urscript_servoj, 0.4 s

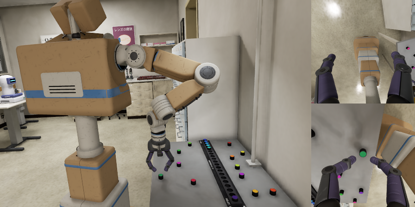R joints -5 76 -122 135 63 -40 -58, -36 -365 50, 11 4 -99, -26 96 1, 32, tips 0 -24 146, 0 24 146. L joints 120 -7 -112 73 -74 35 -101, 406 48 330, 0 0 -100, 0 -100 0, 126, tips 0 75 146, 0 -74 147. Torso joints 627. Base. Camera -816 -608 523, 93 29 -22, 29 -96 -6
servoj([-0.0959, 1.3201, -2.1339, 2.3513, 1.0989, -0.6926, -1.0128]) # right
rq_move(191) # right
set_thumb([0.000, -0.024, 0.146]) # right
set_index([0.000, 0.024, 0.146]) # right
servoj([2.0883, -0.1197, -1.9562, 1.2738, -1.2951, 0.6176, -1.7622]) # left
rq_move(0) # left
set_thumb([0.000, 0.075, 0.146]) # left
set_index([0.000, -0.074, 0.147]) # left
set_torso([0.627])
set_base([0.000, 0.000, 0.0000])

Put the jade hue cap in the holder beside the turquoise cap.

servoj([-0.1149, 1.2912, -2.1295, 2.3352, 1.1404, -0.6930, -1.0283]) # right
set_thumb([0.000, -0.025, 0.146]) # right
servoj([2.0879, -0.1209, -1.9569, 1.2727, -1.2949, 0.6177, -1.7625]) # left
set_base([0.000, 0.000, 0.0001])
